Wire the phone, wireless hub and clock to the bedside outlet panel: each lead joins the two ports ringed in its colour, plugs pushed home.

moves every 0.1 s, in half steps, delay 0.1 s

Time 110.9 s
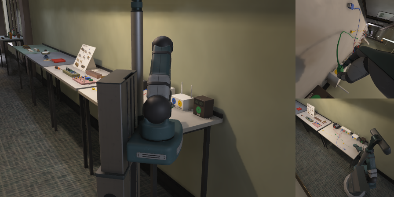C517 R533647692567548557429516569006t516531624i516560626m507545563e512543591

B524501516
R502498500 B519501513
B514501509
B509501505
B504501502
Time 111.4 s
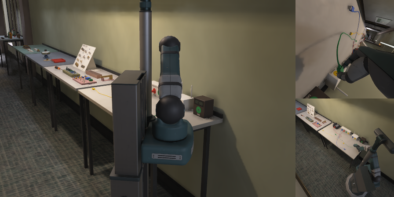C517 R535647692563548561426516565006t516531624i516560626m507545563e520543590

hold
hold
hold
hold
hold
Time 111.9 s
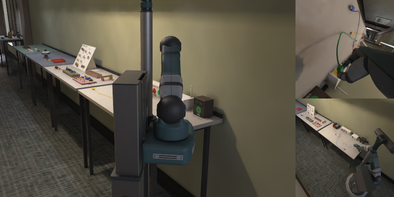C517 R535647692563548561426516565006t516531624i516560626m507545563e521543590

hold
hold
hold
B500500500
R502502500
R515512504499504504500
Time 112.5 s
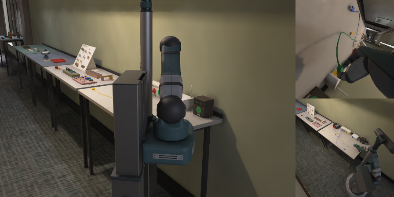C517 R535647692563548561425516565006t516531624i516560626m507545563e521543590

R532522510497510508500
R550528514494516515500
R562530514491522521500
R571526517491526523500
R577522521493526521500
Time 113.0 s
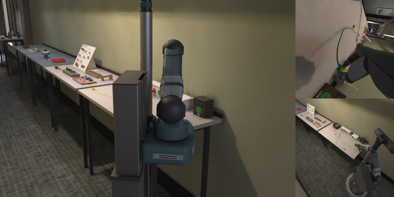C517 R545653695564557551432511573006t516531624i516560626m507545563e525548593

R580518526494524517500t501508498
R578512531496520513500t501509497i501491497
R566506530497516508500
R549502524499510504500t501511497i501489497
R536500518500506502500t501509498i501490497
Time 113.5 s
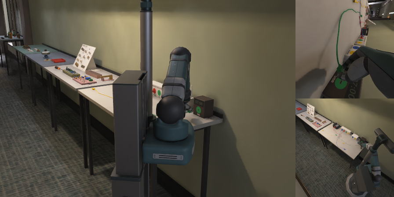C517 R565658702563569534447506585006t516532624i516560626m507545563e534557597

R526500515502504500500t501508498i501491497
R515498508
Rt500508498
hold
hold
